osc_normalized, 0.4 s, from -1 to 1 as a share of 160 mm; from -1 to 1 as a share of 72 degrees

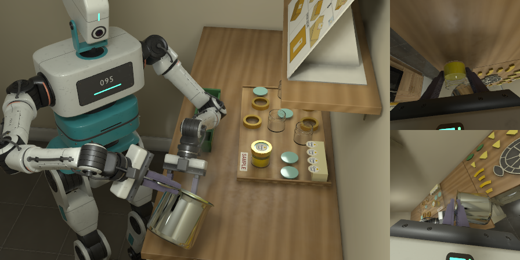R 634 -82 295, 19 74 -65, 17 -67 -72, 6. L 522 0 64, 42 -56 -71, 80 60 0, 66. Base. Camera 1497 -655 1290, -63 47 -61, 61 80 -1

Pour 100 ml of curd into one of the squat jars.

[0.000, 0.000, 0.000, 0.000, 0.000, 0.000, 1.00, -0.072, -0.088, -0.187, -0.004, 0.000, -0.023, 0.10, 0.000, 0.000, 0.000]
